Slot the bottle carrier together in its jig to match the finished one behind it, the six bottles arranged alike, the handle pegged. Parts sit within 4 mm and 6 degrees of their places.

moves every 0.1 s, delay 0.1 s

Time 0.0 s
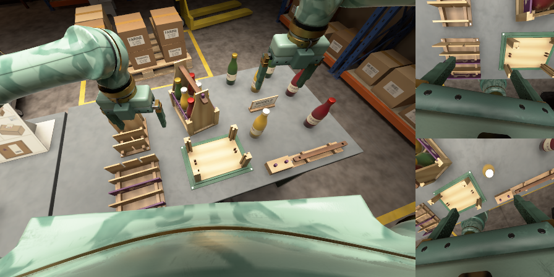C560 R552578339499600500600501507110e610511297 L456596315500600499600500506110e389545288 E496560

hold
R500496499 L500496499e500486501
R500489499e501496499 L500489499e499465501
R500482499e502492499 L500482500e500452500
R500481499e501489499 L500480500e501452499
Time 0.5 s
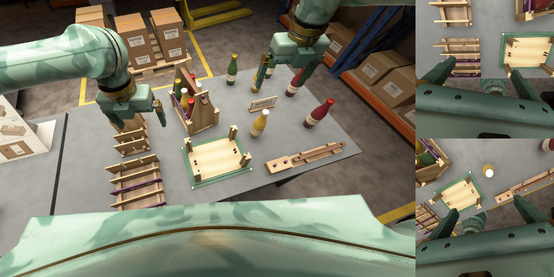C560 R552577340499600500600501507110e611513297 L456595316500600499600500506110e389541288 E496560

R500485500e500490500 L500484499e502460499
R500494500e500497500 L500493499e503474500
Re501501500 Le500486500
hold
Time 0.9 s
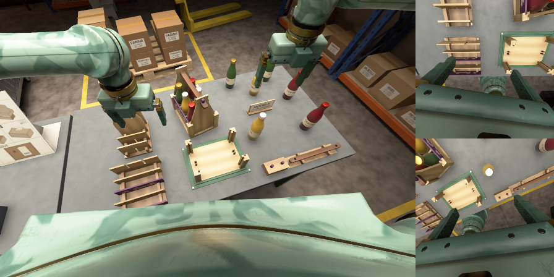C560 R552579341499600500600501507110e611515299 L455596317500600499600500507110e389530290 E496560

hold
hold
B500498502
B499490509
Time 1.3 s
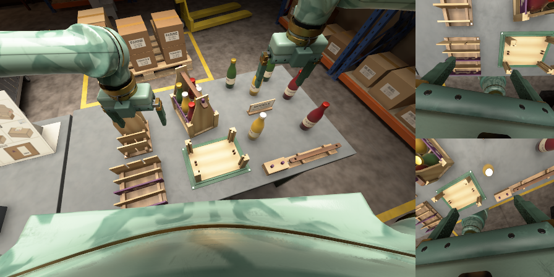C560 R552578341499600500600501507110e611515298 L455596317500600499600500506110e390529290 E496560

B499479520
L503499500 B499469530
B498461538
B498456543
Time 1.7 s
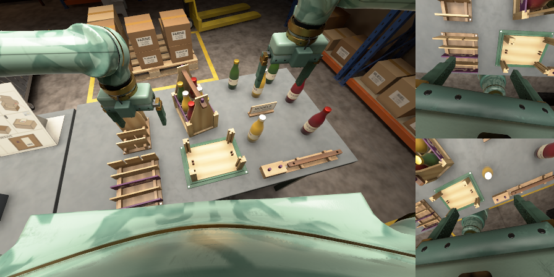C560 R552578341500600500600500507110e611515299 L456596317500600499600500506110e390529290 E496560

B499454545
B499456542
B498461537
B498469531
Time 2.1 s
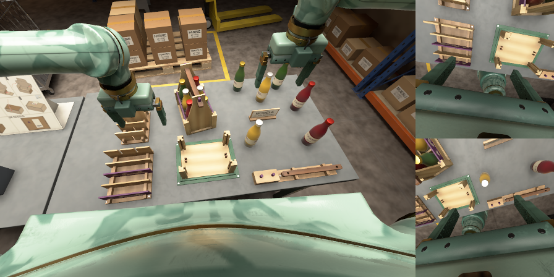C560 R552578341499600500600501507110e609515297 L455596317500600499600500506110e388529291 E496560

B499479521
hold
hold
hold
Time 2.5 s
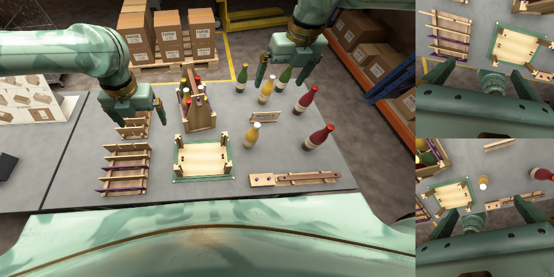C560 R552578341499600500600501507110e610515298 L455596317500600499600501506110e389529290 E496560

hold
hold
hold
hold
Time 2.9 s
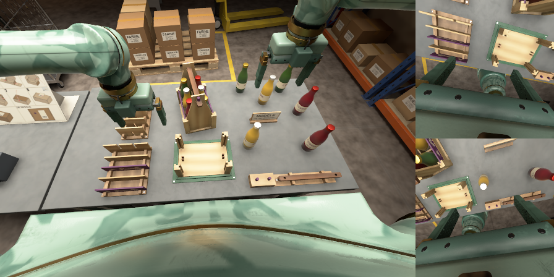C560 R552578341499600500600501507110e610515299 L455596317500600499600500506110e389529290 E496560

hold
E503494
E509478
E515463
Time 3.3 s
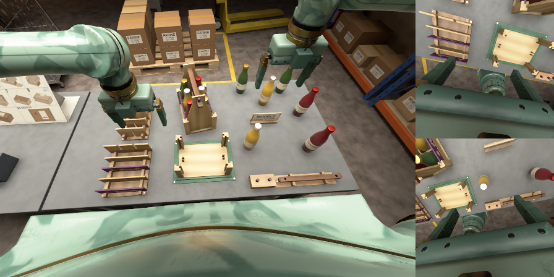C559 R552579341499600500600501506110e611515298 L456596317500600499600500506110e390529290 E497560

E515463
hold
hold
hold
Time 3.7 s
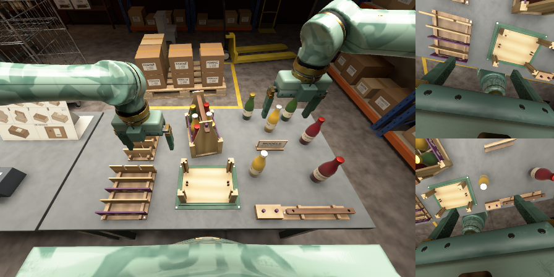C552 R558581336499600500600501501110e614518289 L461598317500600499600500500110e393531294 E500552

hold
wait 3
R505496497500501500500 L496500500500503500500
R511494493500503500500 L492503500500506500460
R520499487500507500500 L487511500500510500460
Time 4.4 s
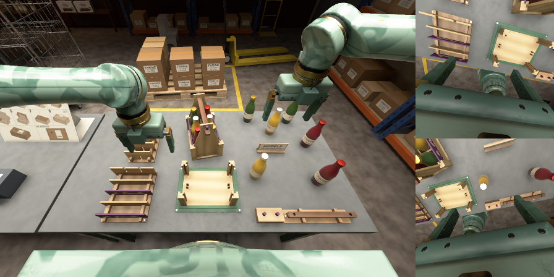C551 R559581335499600500600501500110e615518288 L460598317500600499600500499110e393532294 E500552

R529507482500511500500 L483519500500514500460
R538513479500515500500 L481524500500517500460
R543515476500518500500 L480526500501518501473
R544516474500518500500 L481524501501519501500
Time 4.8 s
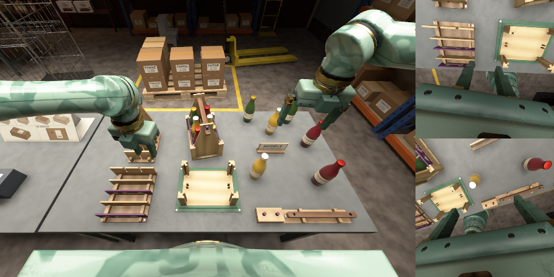C551 R571583328499600501599501485110e625520279 L454606318500600498598500479030e388537290 E500552

R544516473499518500500 L481523501500519500500
R540517476499516499500 L482521500500519500500
R534519480500513499500 L481520500501519501500
R522518487500508499500 L482518501501519501500
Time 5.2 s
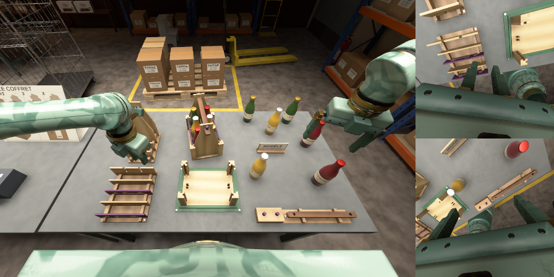C551 R589590318499600501592501460110e635528261 L446616318500600499588500453028e384544285 E500552

R512516493499504500500 L482518501500519500500
R505509498 L482518501500518500500
L482518501500519500500
R500500500 L482517500500519500500
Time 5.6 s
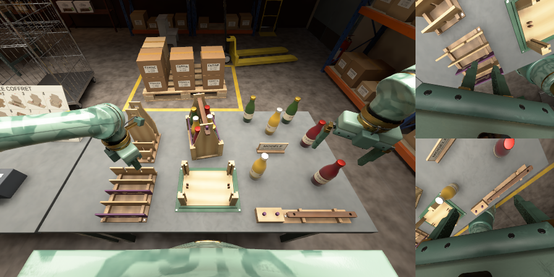C551 R596596315499600500588501453110e638531255 L439623318499600499574500433028e380548280 E500552

L482517500501519500500
L482518501501519500500
L482520501500519501500
L481522501500519501500
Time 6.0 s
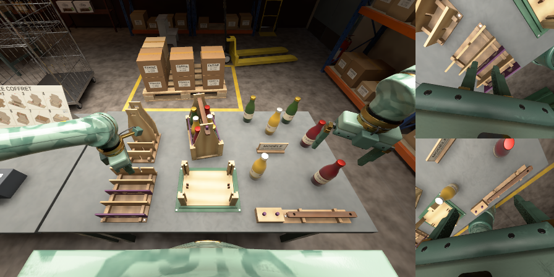C551 R596596315499600500588501453110e638531255 L430632319500600500549500413028e378551276 E500552

L481523501501519500500
L480525501501519500500
L480529500500519500500
L481531501500517500500
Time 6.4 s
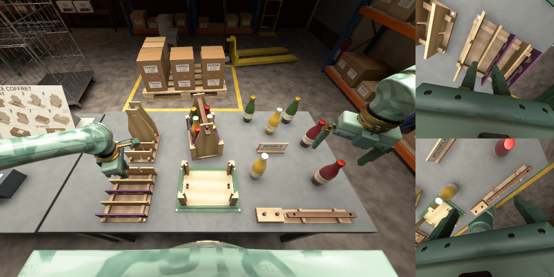C551 R596596315499600500588501453110e638531255 L422642319499600500523500403028e377555273 E500552

L483531501501515500500
L487526500501510500500
L492519500501505500500
L497510500501502500500
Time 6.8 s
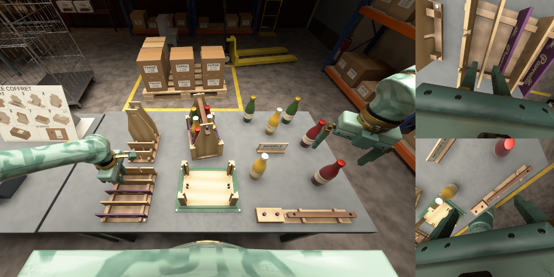C551 R596596315499600500588501453110e638531255 L416654319500600500503500400028e378560271 E500552

hold
hold
hold
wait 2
L503506500499500500500
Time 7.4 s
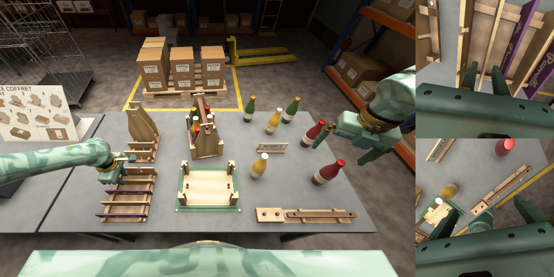C551 R596596315500600500588501453110e638531255 L415657320500600501500501400028e379561271 E500552

L505512499498500500500
L504515499
L501514500
L500509500
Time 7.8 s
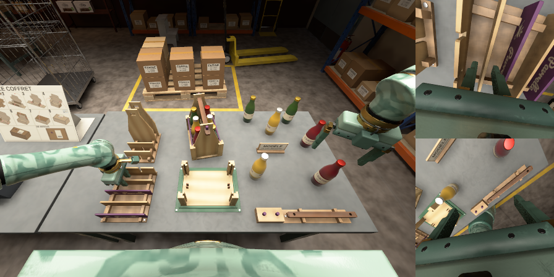C551 R596596315500600500588501453110e638531255 L416661319500600499500499400028e381563273 E500552

hold
hold
L500500499500500500472
hold
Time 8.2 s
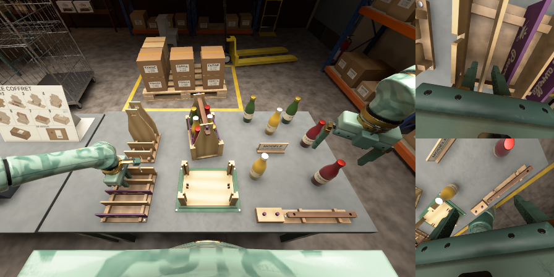C551 R596596315500600500588501453110e638531255 L416664320500600499500499400028e382565274 E500552

hold
hold
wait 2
L500491500
L501482500
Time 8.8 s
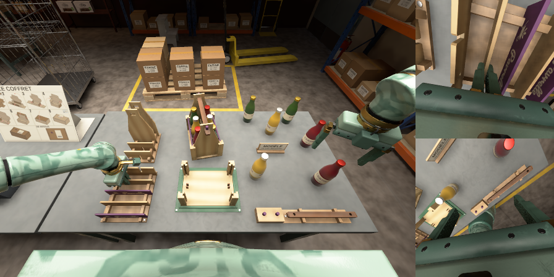C551 R596596315500600500588501453110e638531255 L416664319500600499500499400005e382565274 E500552

L505475501
L511472501
L525473501e502489509
L537477501
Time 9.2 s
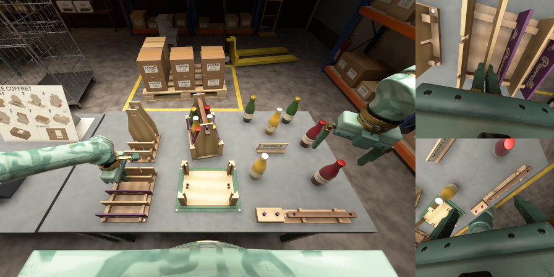C551 R596596315500600500588501453110e638531255 L418655320500600500500500400005e379560273 E500552

L546482500
L550486497
L551489494
L550490491
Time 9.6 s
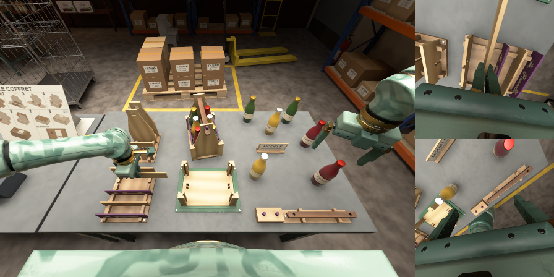C551 R596597315500600500588501453110e638531255 L436647320500600499500499400005e384560280 E500552

L551491490
L552491490
L552492493
L551491497
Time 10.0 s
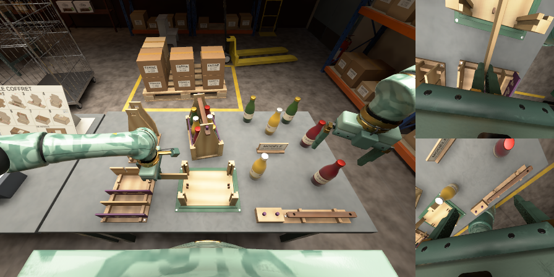C551 R596597315500600500588500453110e638531255 L458643316500600499500499400005e396562290 E500552

L550491504
L550490511
L547490519
L543490526
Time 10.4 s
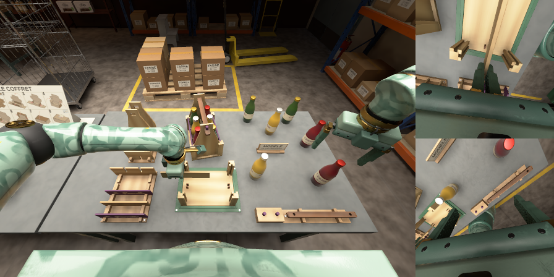C551 R596597315500600500588500453110e638531255 L477640317499600499500499400005e412563300 E500552

L536493529500500499500
L528496528
L518501522
L511505515
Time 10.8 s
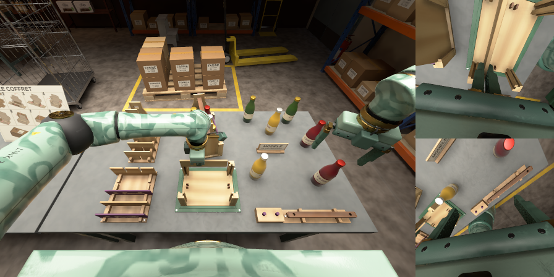C551 R596597315500600500588501453110e638531255 L494637327500600498500498400005e429563305 E500552

L504505507
hold
hold
hold
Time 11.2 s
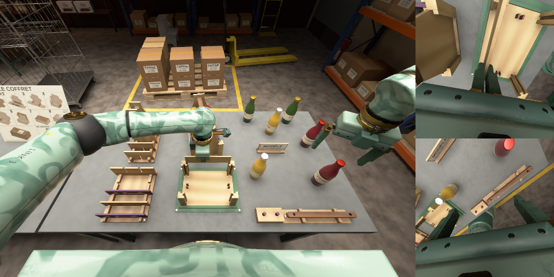C551 R596597315500600500588501453110e638531255 L498638333500600499500499400005e434564306 E500552

L501501499500500499500
L501503499500500498500
L500504499
L499503499
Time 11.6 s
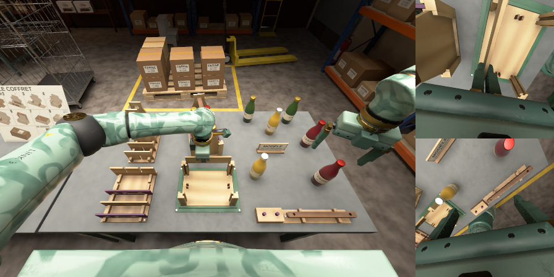C551 R596597315499600500588501453110e638531255 L498639332501600499500499400005e433565305 E500552

L499502499
L498502499
L499503500500500501500
L500503500500500502500
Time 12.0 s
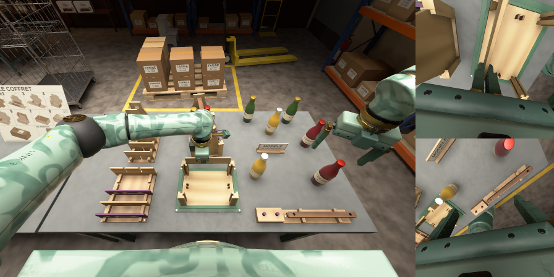C551 R596597315499600500588501453110e638531255 L498640332502600499500499400005e433565305 E500552

L501502499
hold
hold
hold
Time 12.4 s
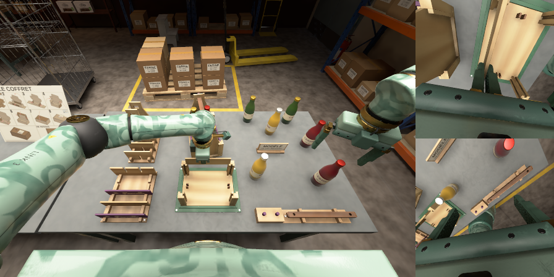C551 R596597315499600500588501453110e638531255 L498641332500600499500499400005e434566305 E500552

L500508500
L500517500
L500525500
L500530500
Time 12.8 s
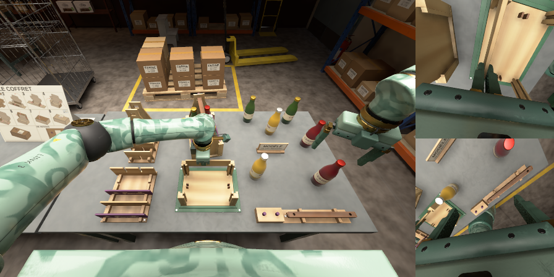C551 R596597315499600500588501453110e638531255 L498646332500600499500499400005e435568304 E500552

L500533500
L500531500
L500525500
L499518500
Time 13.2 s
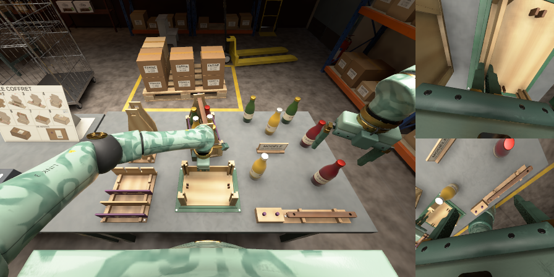C551 R596597315500600500588501453110e638531255 L498658332500600498500498400005e440575301 E500552

L499509500
hold
hold
hold
L500501499500500500515
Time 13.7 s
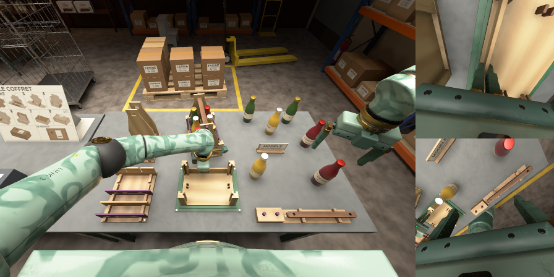C551 R596597315500600500588501453110e638531255 L498663332500600499500499400005e442577299 E500552

hold
hold
L500499500
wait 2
L500499500
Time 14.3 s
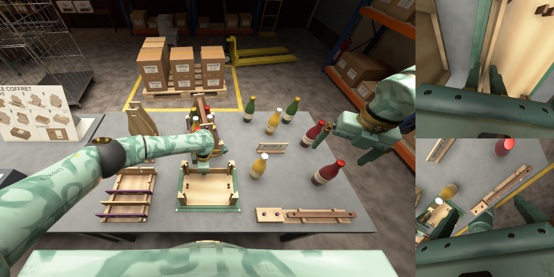C551 R596597315499600500588501453110e638531255 L498663332500600499500499400020e442578299 E500552

hold
L500499500
L500499500
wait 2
L499491498500500500508e495493505
L498482495
L494476488
